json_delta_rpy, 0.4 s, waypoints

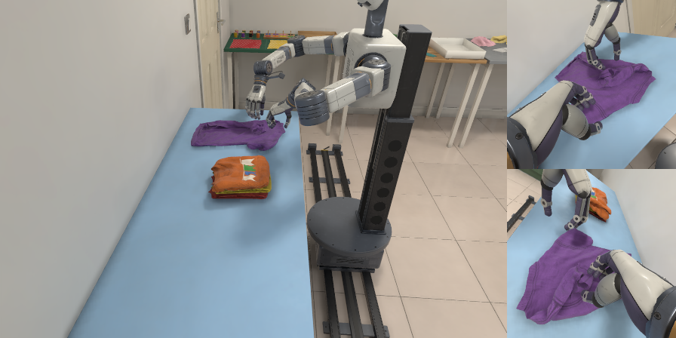R 501 -57 76, -7 4 -100, 34 94 2, 35, tips 15 22 125, 21 72 125, 4 72 125, -13 73 122, -27 75 109. L 404 79 95, -4 -12 -99, -95 31 0, 39, tips 15 -20 124, 21 -74 125, 4 -74 125, -12 -75 122, -27 -76 110. Base. Camera 428 1546 816, 5 -83 -55, -100 -7 1

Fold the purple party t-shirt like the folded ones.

{"right": {"position": {"x": -25.1, "y": 28.2, "z": -36.2}, "rotation": {"roll": 1.7, "pitch": 0.7, "yaw": -2.0}, "grip": 0.35, "thumb": {"thumb_x": 0.0, "thumb_y": 1.0, "thumb_z": 0.0}, "index": {"index_x": 0.0, "index_y": -1.0, "index_z": 0.0}, "middle": {"middle_x": 0.0, "middle_y": -1.0, "middle_z": 0.0}, "ring": {"ring_x": 0.0, "ring_y": -1.0, "ring_z": 0.0}, "little": {"little_x": 0.0, "little_y": -1.0, "little_z": 0.0}}, "left": {"position": {"x": 0.1, "y": 0.0, "z": 0.0}, "thumb": {"thumb_x": 0.3, "thumb_y": -0.4, "thumb_z": 0.0}, "index": {"index_x": 0.0, "index_y": -0.3, "index_z": 0.0}, "middle": {"middle_x": 0.0, "middle_y": -0.1, "middle_z": 0.0}, "ring": {"ring_x": 0.0, "ring_y": -0.1, "ring_z": 0.0}, "little": {"little_x": 0.1, "little_y": 0.4, "little_z": 0.0}}}
